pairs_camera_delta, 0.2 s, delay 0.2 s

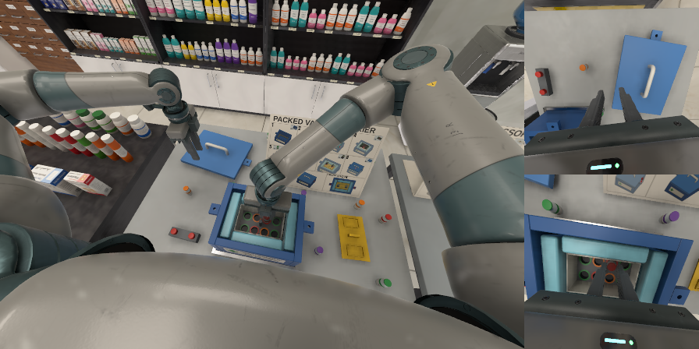R 17 143 617, 0 52 85, 98 16 -10, 23. L -247 -84 665, 0 53 85, 6 -84 53, 36. Base. Camera 694, 0 -53 -85

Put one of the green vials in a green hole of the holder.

R: position x=+61 y=-46 z=-59 | L: position x=+64 y=+49 z=+7 rotation rx=+0.0 ry=+13.1 rz=+20.7 | base forward=+0 left=+0 turn_left=+0.0
